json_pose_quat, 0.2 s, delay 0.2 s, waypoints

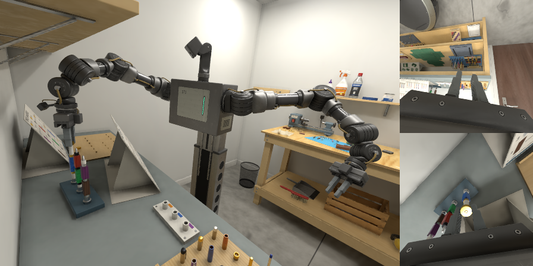R 667 -168 1066, 0 0 -100, -61 -79 0, 24. L 95 702 974, 59 -32 -74, 54 84 7, 22. Base. Camera 917 617 1341, -79 -55 -28, -59 80 9
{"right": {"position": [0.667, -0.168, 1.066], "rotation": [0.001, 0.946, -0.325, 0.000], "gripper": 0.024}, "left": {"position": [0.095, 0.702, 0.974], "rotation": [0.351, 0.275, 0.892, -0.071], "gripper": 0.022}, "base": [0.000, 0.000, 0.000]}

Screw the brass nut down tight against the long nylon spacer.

{"right": {"position": [0.668, -0.170, 1.065], "rotation": [0.001, 0.999, -0.050, 0.000], "gripper": 0.032}, "left": {"position": [0.094, 0.702, 0.975]}, "base": [0.000, 0.000, 0.001]}
